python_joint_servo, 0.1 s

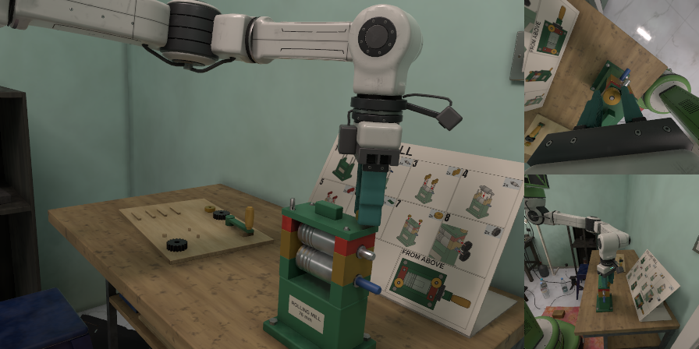R joints 74 82 88 67 -82 -89 156, 120 -550 217, 0 0 -100, -89 45 0, 35. Torso joints 501. Base. Camera -355 -210 393, 91 -35 -23, -35 -93 4
arm.servo_j([1.297, 1.434, 1.530, 1.169, -1.426, -1.553, 2.716])
arm.gripper.move(0.035)
torso.move(0.501)
base.move(0.000, 0.000, 0.000)

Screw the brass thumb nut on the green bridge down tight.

arm.servo_j([1.297, 1.430, 1.517, 1.168, -1.418, -1.565, 2.194])
torso.move(0.499)
